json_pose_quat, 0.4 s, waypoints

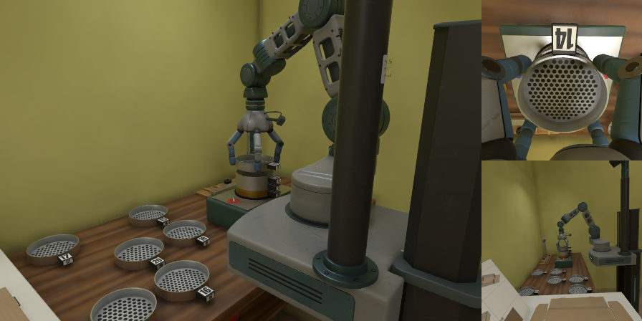R 426 -223 200, 0 0 -100, 70 72 0, 116, tips 0 -66 157, 68 0 158, 0 69 157, -68 0 158. Base. Camera -235 577 478, 65 -72 -26, -74 -67 0
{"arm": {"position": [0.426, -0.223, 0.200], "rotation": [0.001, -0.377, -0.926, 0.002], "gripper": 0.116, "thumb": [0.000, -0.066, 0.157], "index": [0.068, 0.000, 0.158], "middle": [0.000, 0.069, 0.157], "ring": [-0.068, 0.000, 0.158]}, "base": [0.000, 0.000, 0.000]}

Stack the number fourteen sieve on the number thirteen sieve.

{"arm": {"position": [0.424, -0.224, 0.186], "gripper": 0.102, "thumb": [0.000, -0.049, 0.156], "index": [0.042, 0.002, 0.156], "middle": [-0.001, 0.042, 0.156], "ring": [-0.042, 0.002, 0.157]}}
